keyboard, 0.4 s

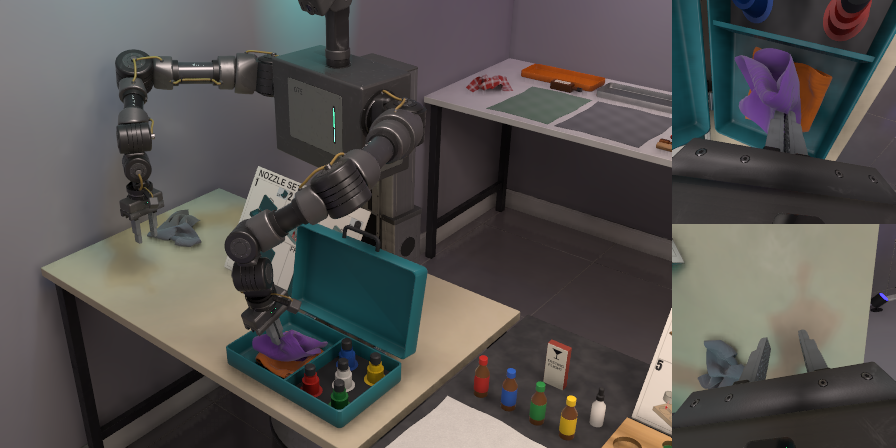R -540 1108 2029, 0 100 0, -66 0 -75, 40. L -156 1149 1600, 19 96 22, -63 29 -72, 4. Base. Camera 1230, -1 47 88, 100 2 0

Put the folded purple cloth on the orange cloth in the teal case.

L> a12 f22 s12 i2 l1 z2
